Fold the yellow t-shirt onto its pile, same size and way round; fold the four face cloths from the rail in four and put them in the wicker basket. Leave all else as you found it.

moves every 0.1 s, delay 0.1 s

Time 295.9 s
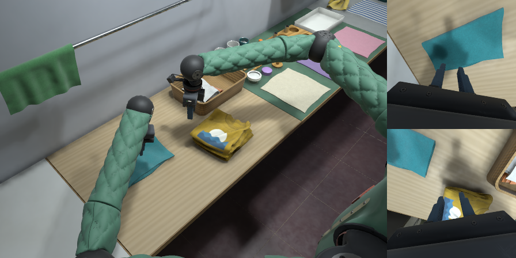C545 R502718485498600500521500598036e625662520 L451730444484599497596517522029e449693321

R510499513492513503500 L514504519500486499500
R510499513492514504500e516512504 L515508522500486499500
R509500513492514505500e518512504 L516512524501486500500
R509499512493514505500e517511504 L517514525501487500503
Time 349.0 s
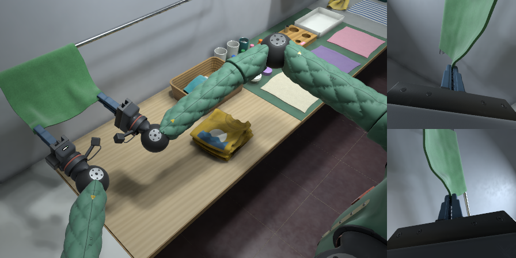C545 R430664445418465546526407475004e575649490 L395664409424464555474593525003e456689255

R522497492491497490500 L521498491491499490500
R523497493492497490500e513491509 L522498492490499490500
R523497494492498490500 L522498492490499490500
R522498493491498490500 L521498493491499490500
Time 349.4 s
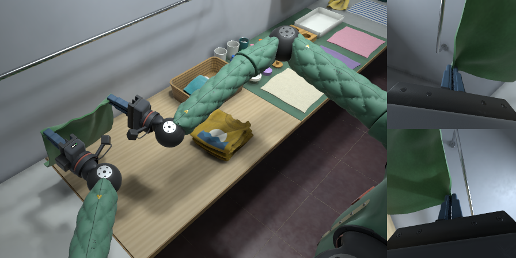C545 R439664442413483546513402488004e582645495 L403664405420482557487598512003e458683249

R522500494491498490500 L521500493491500490500
R522501495491499491500 L522501495491501490500
R523502497491500491500e510495506 L523502496491502490500
R524502498491501490500 L523502497491502490500
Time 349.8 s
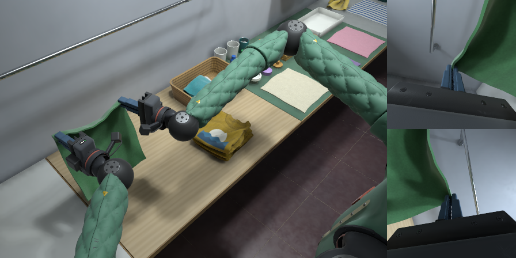C545 R448665440411501545499400501004e588642499 L412664403419501558501600500003e459678246

R525502499491502490500 L524503498491503490500
R526503501491502490500 L525503500491503490500
R526504502491501491500 L526503502491503490500
R526504504491501491500 L525503503490502491500e495493509
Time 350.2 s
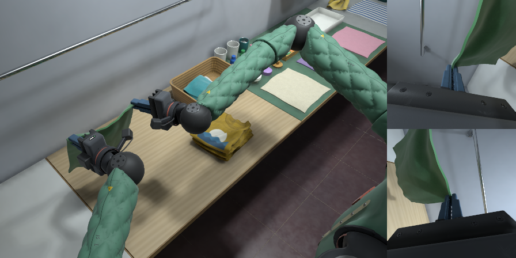C545 R458666440413519546485402513004e594639502 L421666402423519560515598487003e459674245

R525504506491502491500 L524504505490502491500e493493512
R523503507491502490500e513499507 L523504507491503490500
R523507508491502490495e514499507 L522505508491503490500e493499518
R523506510491502490500 L522505510492503490500
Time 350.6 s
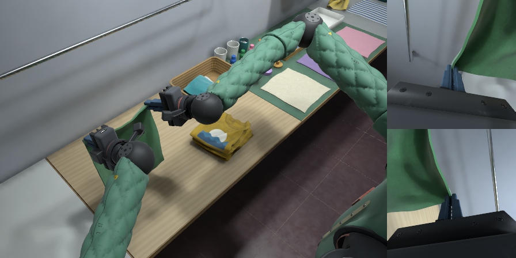C545 R467669442418536544473407526004e601638506 L431669404429537559527593474003e457671248

R524514513491502490500 L524513512492502489500
R523516516492502490500 L523516516492502489500
R523519518492502490500 L523518517492503490500
R521519516493502491500e516508509 L521518516493503491500
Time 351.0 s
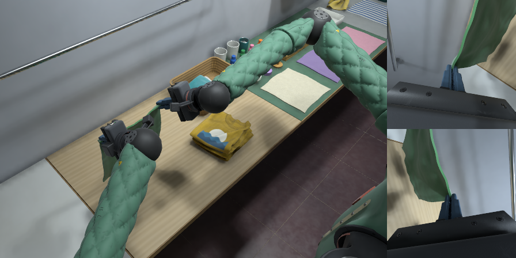C545 R477675448425553541461416538003e609638511 L440675410438554557539584463003e453671257

R517515513495501493500 L517515513495502493500
R513510509496501495500 L513511509496501495500
R509506506497501497500 L508506506497501497500
R505502503 L505501503
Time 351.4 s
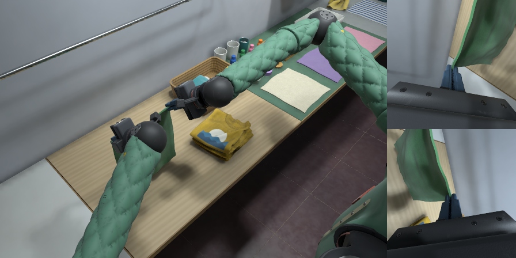C545 R482681453431562538455423544003e616640514 L445681415444563554545578456003e451672264

hold
hold
L501498500
hold
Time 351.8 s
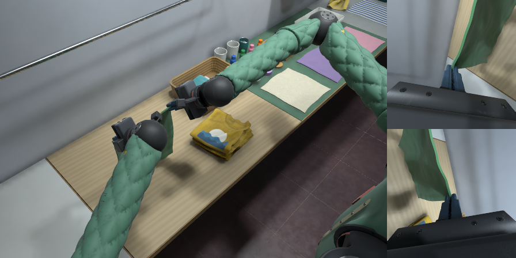C545 R483682454432562538455423545003e617641514 L446681415445564554546577455003e451672266

hold
hold
hold
hold
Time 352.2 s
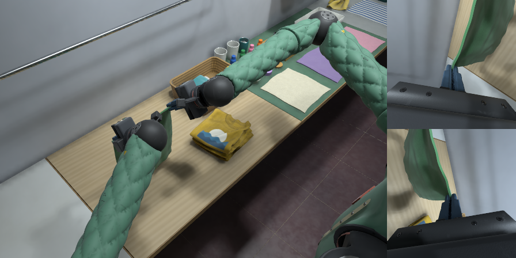C545 R483682454432562538455423545003e617641514 L446681416445564554546577455003e450672266

hold
hold
hold
hold
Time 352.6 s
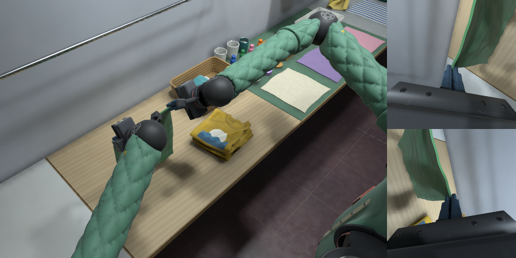C545 R483682454432562538455423545003e617641514 L446681416445564554546577455003e450672266

hold
hold
hold
hold
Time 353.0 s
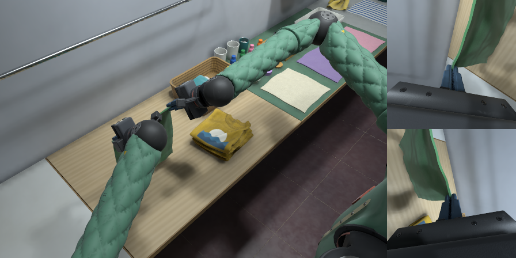C545 R483682454432562538455423545003e617641514 L446681416445564554546577455003e450672266

hold
hold
hold
hold
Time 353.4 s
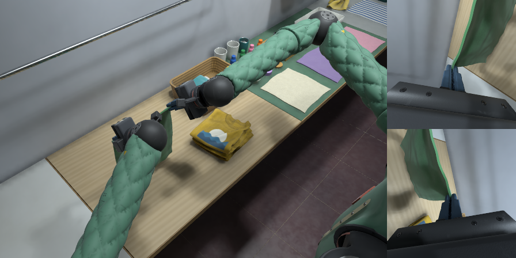C545 R483682454432562538455423545003e617641514 L446681416445564554546577455003e450672266

hold
hold
hold
hold
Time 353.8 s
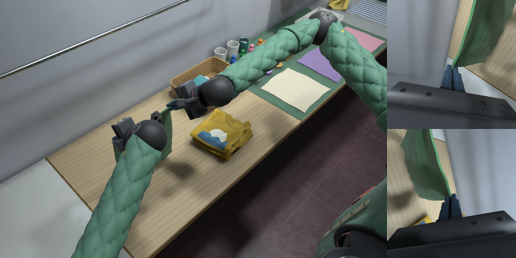C545 R483682454432562538455423545003e617641514 L446681416445564554546577455003e450672266

hold
hold
hold
hold
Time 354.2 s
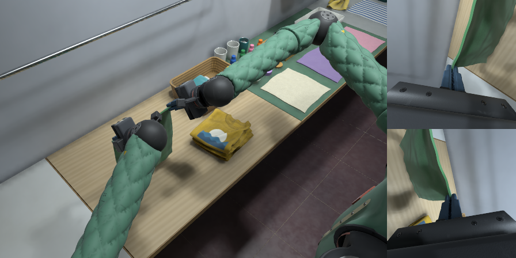C545 R483682454432562538455423545003e617641514 L446681416445564554546577455003e450672266

hold
hold
hold
hold
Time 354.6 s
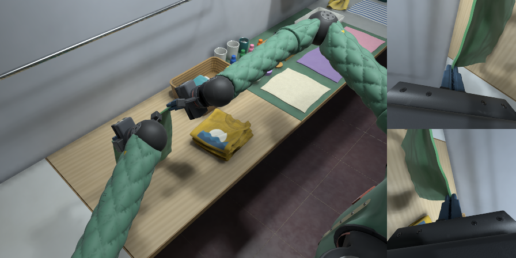C545 R483682454432562538455423545003e617641514 L446681416445564554546577455003e450672266

hold
hold
hold
hold
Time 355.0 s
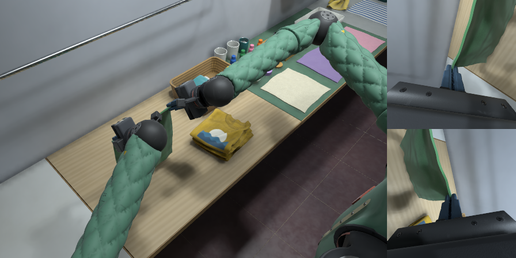C545 R483682454432562538455423545003e617641514 L446681416445564554546577455003e450672266

hold
hold
hold
hold
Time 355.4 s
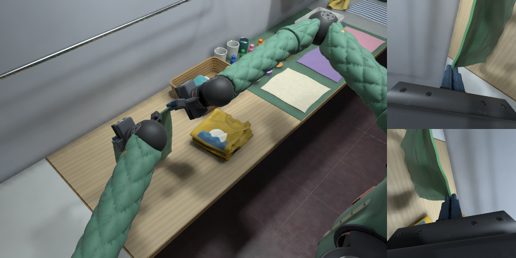C545 R483682454432562538455423545003e617641514 L446681416445564554546577455003e450672266

hold
hold
hold
hold
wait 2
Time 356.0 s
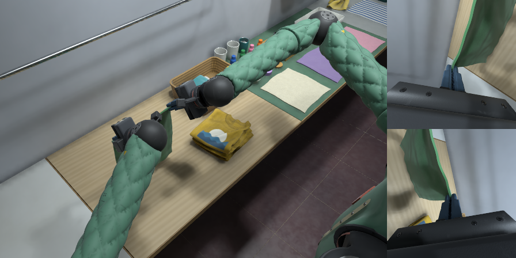C545 R483682454432562538455423545003e617641514 L446681416445564554546577455003e450672266

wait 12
R501501501499500499500 L501501501499500499500
R500504502498500498500 L499505502498500497500
R497510504496500496500 L497511504496500496500
R495516507494500494500 L495515505494500495500
R493520509493499493500 L493519508493500493500
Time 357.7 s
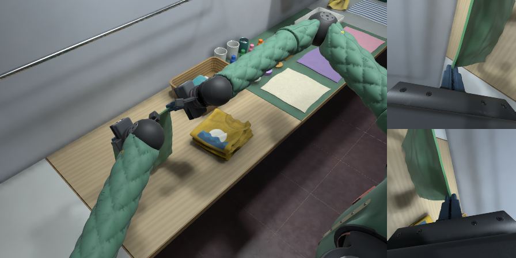C545 R482684455434565536452426547003e616642514 L445684416447567552548574453003e450673267

R492521511492499492500 L491521510492500492500
R490521512493500493500e491512498 L489522511492500493500e496504520
R489519512494500494500 L488520512494500494500
R488517513495500495500 L487517513495500495500
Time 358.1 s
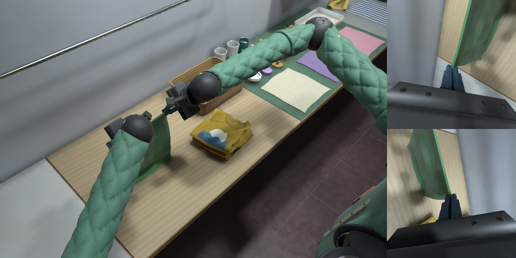C545 R478693459441575529445436554003e615647515 L440693420455577544555564446003e449674273

R488517514495500495500 L487516514495500495500
R487516515495500495500 L487515515495500495500
R486516516495500495500 L486516515495500495500
R486515516495500495500 L487516515495500496500
